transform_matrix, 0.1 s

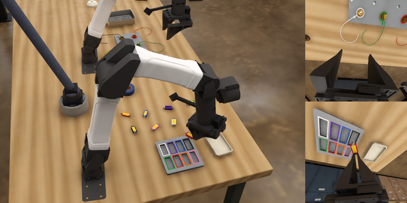R 392 -258 65, 13 -11 -99, 75 67 2, 7. L 397 294 114, -3 1 -100, -4 100 1, 75. Camera 141 -929 866, 12 72 -68, 99 -15 1
right matrix: -0.654 0.745 0.130 0.392 0.738 0.666 -0.111 -0.258 -0.169 0.023 -0.985 0.065; gripper: 0.007
left matrix: -0.999 -0.037 -0.026 0.397 -0.037 0.999 0.008 0.294 0.025 0.009 -1.000 0.114; gripper: 0.075

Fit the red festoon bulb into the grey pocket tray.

right matrix: -0.549 0.828 0.116 0.378 0.818 0.560 -0.129 -0.276 -0.172 0.024 -0.985 0.063; gripper: 0.003
